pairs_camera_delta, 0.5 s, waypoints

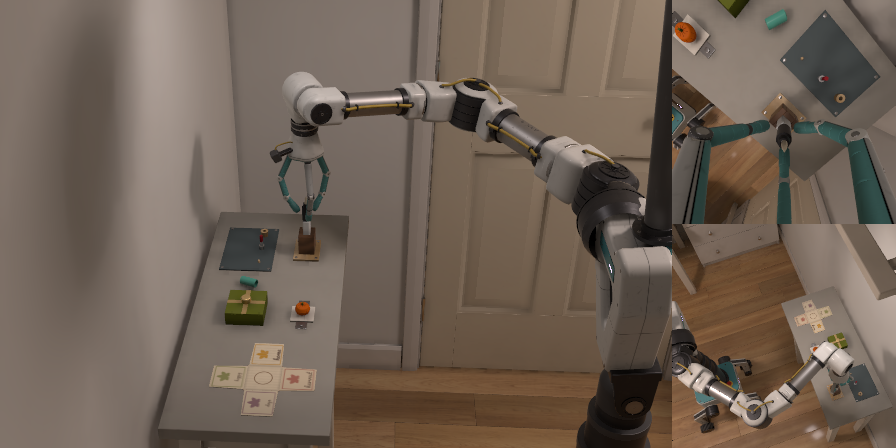R -67 -33 2180, 0 83 55, -19 -54 82, 35, tips 0 -29 200, 19 11 199, -19 11 200. Base. Camera 1301, 0 -83 -56

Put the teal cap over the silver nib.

position x=-17 y=-46 z=-49 rotation rx=+0.3 ry=-10.3 rz=-6.8 grip=-1 thumb thumb_x=+0 thumb_y=+0 thumb_z=+0 index index_x=+0 index_y=-1 index_z=-1 middle middle_x=+1 middle_y=+0 middle_z=-1 | base forward=+0 left=-1 turn_left=+0.0
